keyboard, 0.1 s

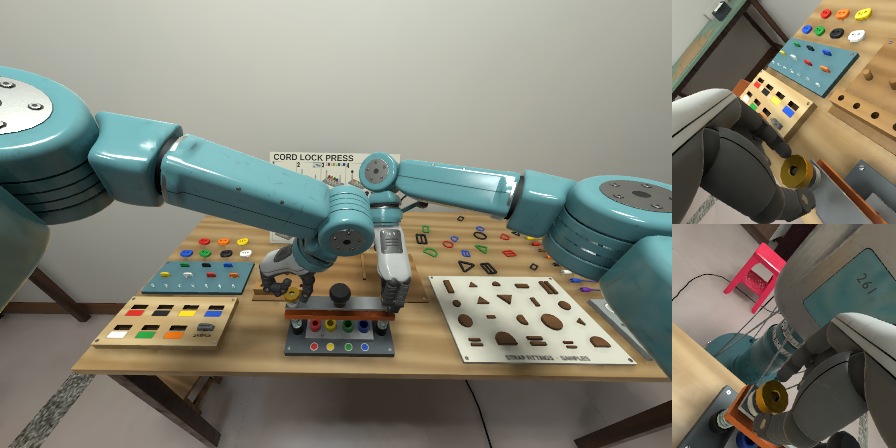R 98 354 265, 0 100 -1, 2 -1 -100, 23, tips 15 20 124, 15 73 125, 6 44 74. L -87 354 268, 0 100 0, 98 0 -22, 23, tips 15 -20 124, 16 -73 125, 7 -44 74. Base. Head 0 35. Camera 498, 0 58 81, 100 0 0

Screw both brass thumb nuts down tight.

R> x1
